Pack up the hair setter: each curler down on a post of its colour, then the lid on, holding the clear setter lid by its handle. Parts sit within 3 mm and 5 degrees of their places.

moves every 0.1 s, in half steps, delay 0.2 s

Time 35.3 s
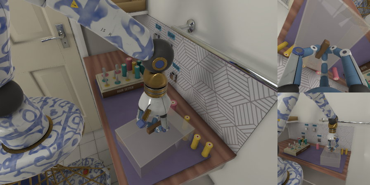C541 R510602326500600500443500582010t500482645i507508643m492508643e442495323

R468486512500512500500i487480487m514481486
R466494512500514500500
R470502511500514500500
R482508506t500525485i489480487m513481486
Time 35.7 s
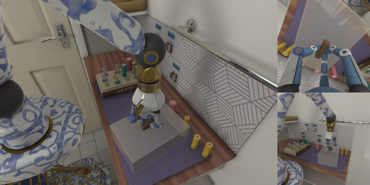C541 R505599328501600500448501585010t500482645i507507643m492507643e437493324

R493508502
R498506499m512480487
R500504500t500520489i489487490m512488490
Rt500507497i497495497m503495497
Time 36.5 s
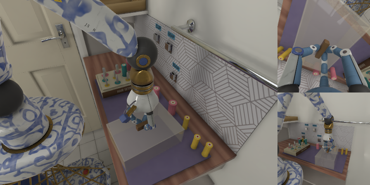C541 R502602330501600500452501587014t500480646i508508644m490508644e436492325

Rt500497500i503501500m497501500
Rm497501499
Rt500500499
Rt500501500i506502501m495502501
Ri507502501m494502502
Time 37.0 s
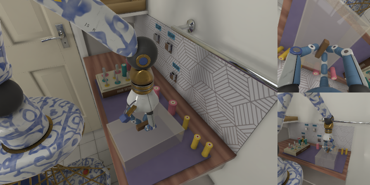C541 R502602329501600500452501587020t500476646i511510644m488509643e436492325

Rt500499501i508502502m494502503
Rm495501502
hold
Ri502501501
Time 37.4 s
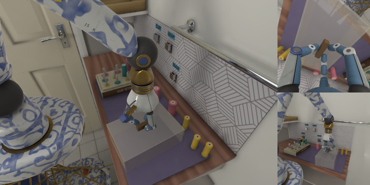C541 R502602330501600500452501587029t500476646i519512646m481512646e436492325

hold
hold
R499502502i501500500
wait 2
Rm499501500
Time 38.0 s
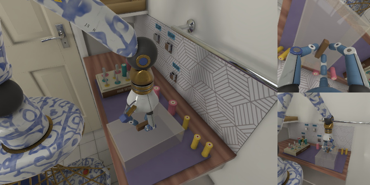C541 R502602330501600500452501587032t500476646i521512647m479512646e436492325

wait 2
R500482500
R504464501500502500500
R527456507501514496500
R556460515503524490500t500501500i499499500m501499500
R575482520503530488500t500503499i496498498m503498499
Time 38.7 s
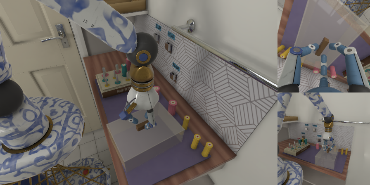C541 R503597330501600500453501588033t500476646i521512647m479512646e434491325

R585500523501532488500t500501500i499499500m501499500
R590514526501530488500t500503499i495497498m504498498
R590520526502530486500t500507498i491495497m509495497
R588526526502530486500t500501500i499500500m501499500
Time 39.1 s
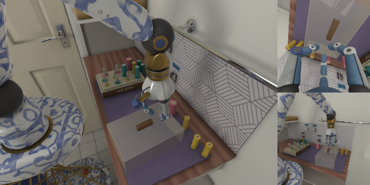C541 R517594334508600500471502596028t500478646i519511646m481511646e440494326

R583530524502530486500t500497501i504502502m497502502
R563530519501528488500t500495502
R539526510501522490500
R517516505502512492500
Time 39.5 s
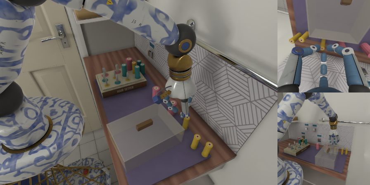C541 R538600339517598498496503600025t500479646i517510646m482510646e455504331

hold
hold
hold
R500510500
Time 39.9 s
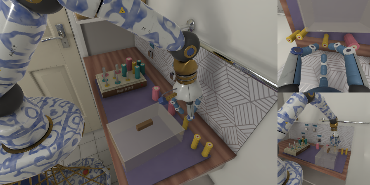C541 R542603340521598497504502600030t500477647i520511647m480512646e456505332

R500522500
R500536500
R500542500t500503500i497499500m502499500
R498534499t500505500i495498500m504497500
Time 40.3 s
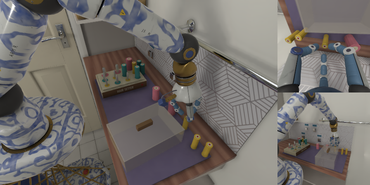C541 R542606340521598497504502600030t500477647i520511647m480512647e458507332

R500516500t500505500
R500506500t500505500i495497500m504497500
Rt500504500m504498500
Rt500503499i496497498m504498498
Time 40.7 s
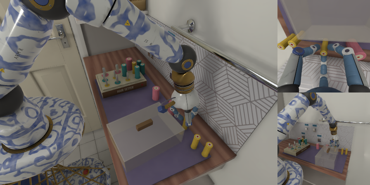C541 R542612340521598497504502600021t500482647i516510647m483509647e460508333

Rt500507496i490494494m510495494
R500496500t500511494i485491491m515491491
R499480502t500511494i485492491m514492492
R495458505500498500500e481484507
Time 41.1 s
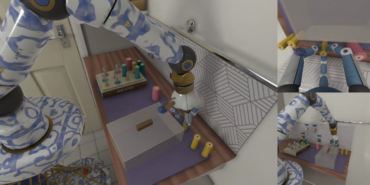C541 R542612340521598497504502600016t500484646i514508646m486508646e460508333

R483436518499492502500
R470422533499486504500
R455428550499484504500
R442442561499482504500
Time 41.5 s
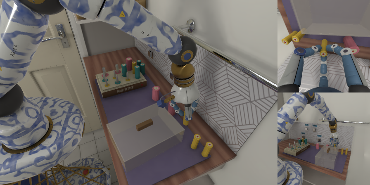C541 R540604342521598498501502600015t500485646i513507646m486508645e456505334

R436456568499482504500
R435466572499484504500
R435474574499484504500
R432480575499482504500
